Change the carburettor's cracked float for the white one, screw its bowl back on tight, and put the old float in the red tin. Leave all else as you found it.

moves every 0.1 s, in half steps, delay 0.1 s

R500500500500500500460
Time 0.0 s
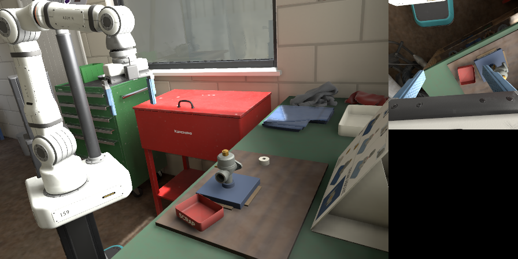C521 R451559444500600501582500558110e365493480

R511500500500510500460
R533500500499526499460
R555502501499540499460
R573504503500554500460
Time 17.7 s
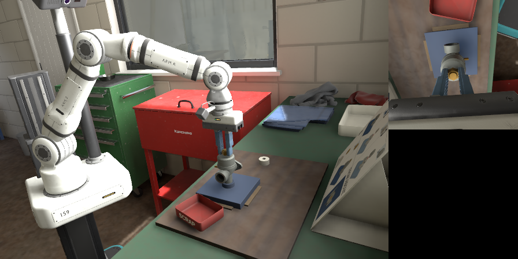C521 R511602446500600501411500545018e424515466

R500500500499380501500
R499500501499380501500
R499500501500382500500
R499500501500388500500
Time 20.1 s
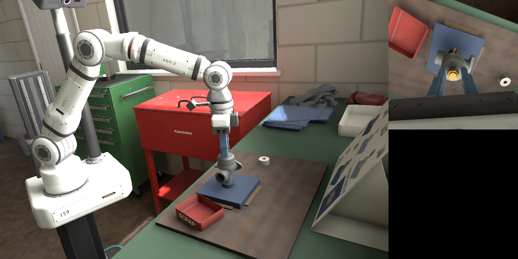C521 R511602446500600500528500596029e424515466

R500500500500618500500
R500500500500620500500
R500500500499620499500
R500498500500618497500
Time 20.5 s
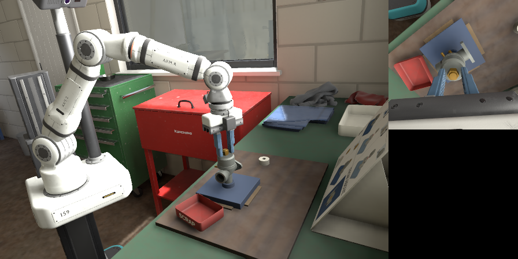C521 R511602446500600500592500539029e424515466

R499498501501618499500
R500500500501620499500
R500500500500618500500
R500500500500612500500
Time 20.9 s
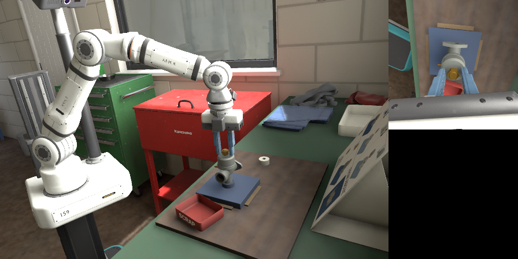C521 R511602446500600500588500453029e424515466

R500500500500600500471
R500500500500562500500
R500500500500522500500
hold
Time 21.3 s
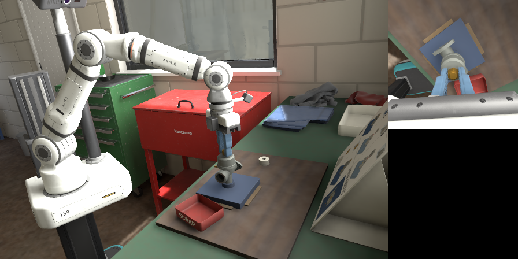C521 R511602446499600500547500412019e425515466

hold
hold
R500498500500456500500
R500498500500412500500
R500498500500392500500
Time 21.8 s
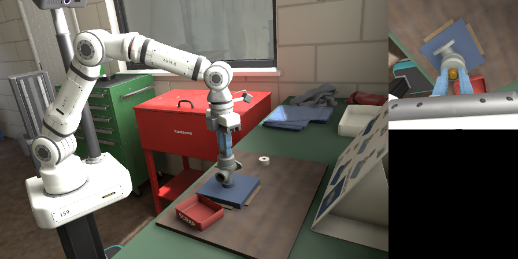C521 R511602446499600500558500418018e425515466

R500498500500384500500
R500498500500382500500
R500498500500382500500
R500498500500380500500
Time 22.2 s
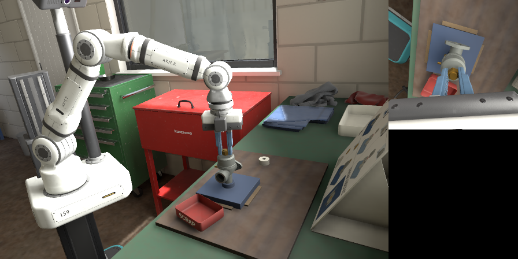C521 R511602446500600500599500489018e424515466

R500498500499380501500
R500498500499382501500
R500498500499382501500
R500498500499380501500
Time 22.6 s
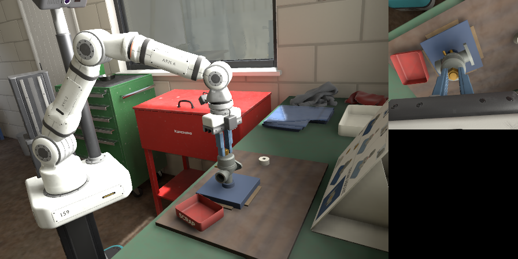C521 R511602446500600500571500570018e424515466

R500498500499380501500
R500498500499382501500
R500498500499382501500
R500498500499380501500
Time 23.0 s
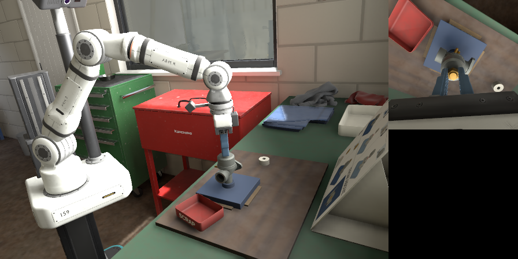C521 R511602446500600500490500600018e424515466

R500498500499380501500
R500498500499382501500
R500498500499382501500
R500498500499380501500
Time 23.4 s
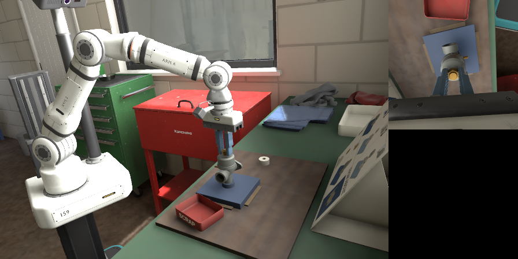C521 R511602446500600500416500555018e424515466

R500498500500380500500
R500498500500382500500
R500500500500382500500
R500500500500386500500
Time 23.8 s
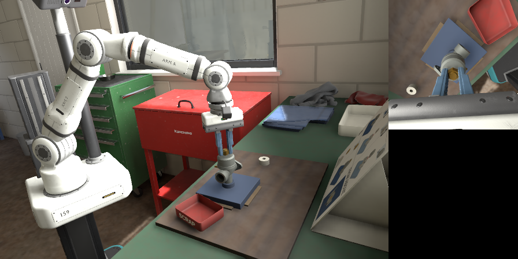C521 R511602446500600500405500470018e424515466

R500498500499400501511
R500500500500438500500
R500500500500478500500
hold
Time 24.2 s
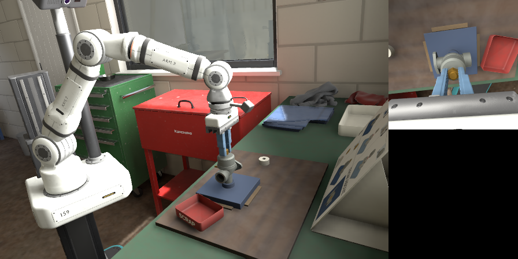C521 R511602446500600500446500416022e424515466

R499500501500508500500
R499498501500544500500
R500498500500584500500
R500500500500606500500
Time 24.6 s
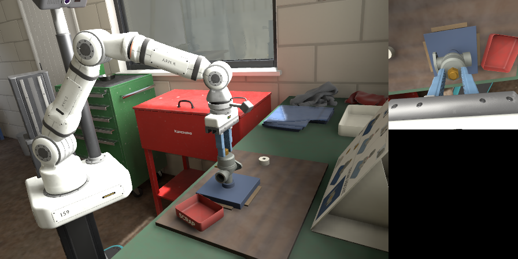C521 R511602446500600500436500423029e424515466

R500500500500616500500
R500500500499618499500
R500500500499618499500
R500500500501620499500
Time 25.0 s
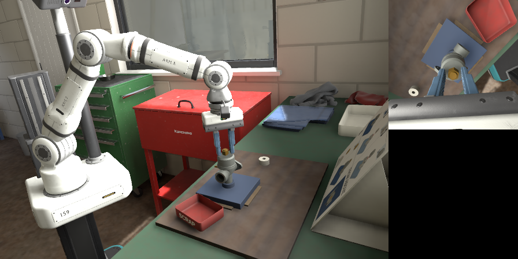C521 R511602446500600500400500496029e424515466

R500498500501620499500
R500500500500618500500
R499500501500618500500
R500500500500620500500
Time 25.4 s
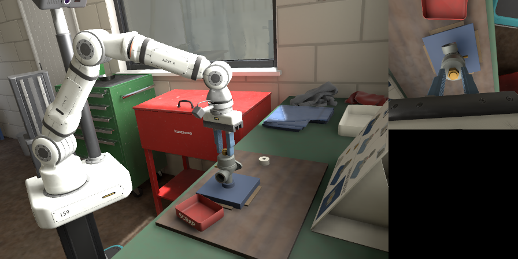C521 R511602446500600500434500575029e424515466

R500498500501620499500
R500500500501618499500
R499500499500618500500
R500500500500618500500
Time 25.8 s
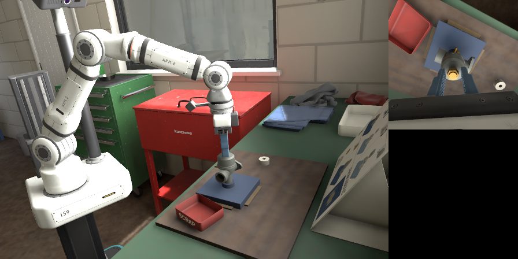C521 R511602446500600500517500599029e424515466

R501500501500618500500
R499500501501620499500
R499500501500620497500
R500498500499618499500
